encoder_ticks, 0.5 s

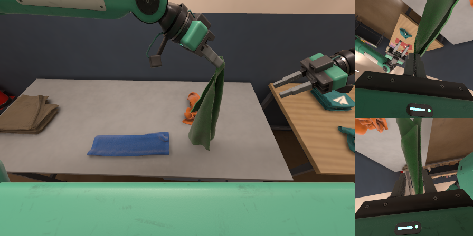R joints 105 86 -97 114 140 -74 -64, 451 -335 1244, 0 78 -63, -100 2 3, 36. L joints 120 28 -99 114 124 -34 13, 460 -108 1335, 2 -77 -64, 91 28 -31, 3. Torso joints 757. Base. Head 0 54. Camera 128 -2 1538, 58 0 -81, 0 -100 0
3246,3032,950,3345,3642,1208,1321,36,3415,2364,917,3346,3458,1661,2200,3,757,0,0,2048,2048,2666

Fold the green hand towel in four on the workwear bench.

3128,3065,849,3291,3754,1278,1031,36,3489,2306,891,3280,3548,1552,2330,0,757,0,0,2048,2048,2666
